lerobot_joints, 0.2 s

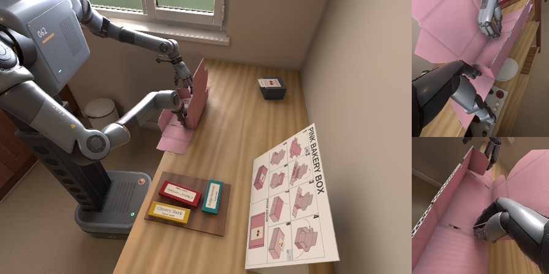R joints 35 19 -70 89 24 -51 12, 482 102 868, 11 -12 -99, 45 89 -6, 0, tips 16 35 124, 24 50 122, 6 50 124, -13 51 120. L joints -15 53 -6 109 71 -51 -38, 440 359 891, 1 -1 -100, -73 69 -1, 96, tips 17 13 122, 29 -103 125, 6 -107 124, -18 -107 121. Torso joints 799. Base. Camera 587 -649 1605, 0 67 -74, 100 4 3
{"right_j1.pos": 34.6, "right_j2.pos": 18.7, "right_j3.pos": -70.0, "right_j4.pos": 89.1, "right_j5.pos": 23.7, "right_j6.pos": -51.3, "right_j7.pos": 11.9, "right_grip.pos": 0, "right_thumb_x.pos": 16.4, "right_thumb_y.pos": 35.3, "right_thumb_z.pos": 123.5, "right_index_x.pos": 23.8, "right_index_y.pos": 49.7, "right_index_z.pos": 122.4, "right_middle_x.pos": 5.6, "right_middle_y.pos": 50.1, "right_middle_z.pos": 124.2, "right_ring_x.pos": -13.0, "right_ring_y.pos": 51.4, "right_ring_z.pos": 120.5, "left_j1.pos": -14.5, "left_j2.pos": 52.9, "left_j3.pos": -6.2, "left_j4.pos": 108.8, "left_j5.pos": 71.4, "left_j6.pos": -51.4, "left_j7.pos": -38.2, "left_grip.pos": 100, "left_thumb_x.pos": 17.4, "left_thumb_y.pos": 12.7, "left_thumb_z.pos": 121.9, "left_index_x.pos": 28.7, "left_index_y.pos": -102.8, "left_index_z.pos": 124.6, "left_middle_x.pos": 5.6, "left_middle_y.pos": -107.2, "left_middle_z.pos": 124.5, "left_ring_x.pos": -18.0, "left_ring_y.pos": -107.2, "left_ring_z.pos": 121.0, "t1.pos": 798.9, "forward.pos": 0.0, "left.pos": 0.0, "turn_left.pos": 0.0}

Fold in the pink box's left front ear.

{"right_j1.pos": 34.2, "right_j2.pos": 18.2, "right_j3.pos": -70.7, "right_j4.pos": 86.4, "right_j5.pos": 24.0, "right_j6.pos": -49.7, "right_j7.pos": 11.3, "right_grip.pos": 0, "right_thumb_x.pos": 17.8, "right_thumb_y.pos": 49.6, "right_thumb_z.pos": 119.7, "right_index_x.pos": 24.0, "right_index_y.pos": 47.9, "right_index_z.pos": 122.1, "right_middle_x.pos": 5.6, "right_middle_y.pos": 47.2, "right_middle_z.pos": 123.1, "right_ring_x.pos": -13.1, "right_ring_y.pos": 51.2, "right_ring_z.pos": 120.4, "left_j1.pos": -10.9, "left_j2.pos": 54.1, "left_j3.pos": -9.0, "left_j4.pos": 108.3, "left_j5.pos": 75.6, "left_j6.pos": -55.3, "left_j7.pos": -44.9, "left_grip.pos": 100, "left_thumb_x.pos": 17.2, "left_thumb_y.pos": 12.8, "left_thumb_z.pos": 121.8, "left_index_x.pos": 29.7, "left_index_y.pos": -107.9, "left_index_z.pos": 122.6, "left_middle_x.pos": 5.6, "left_middle_y.pos": -107.4, "left_middle_z.pos": 124.5, "left_ring_x.pos": -18.1, "left_ring_y.pos": -107.7, "left_ring_z.pos": 120.6, "t1.pos": 797.8, "forward.pos": 0.1, "left.pos": 0.0, "turn_left.pos": 0.0}
